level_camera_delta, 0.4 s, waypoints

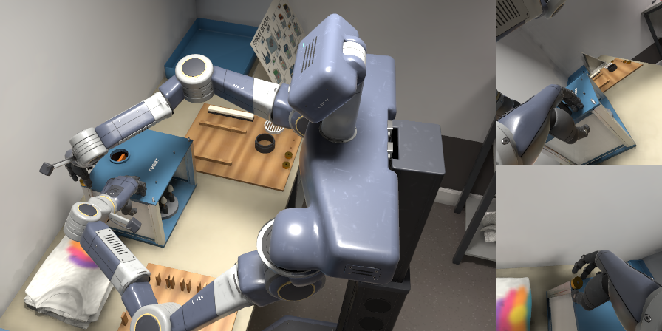R -443 1042 952, 0 100 0, -58 0 81, 28, tips 11 25 123, 29 69 125, 3 68 124, -10 40 62, -22 39 56. L -291 1054 888, 13 91 40, -28 42 -86, 35, tips 15 -22 124, 21 -71 125, 5 -72 126, -12 -72 121, -27 -73 109. Base. Camera 2055, 0 72 69, 100 0 0

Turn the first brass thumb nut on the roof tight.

R500501500500478500505t505498502i494502500m503503501r500500503l501500502 L500506499498500500499t500500500i500500500m499501501r500500500l500500500
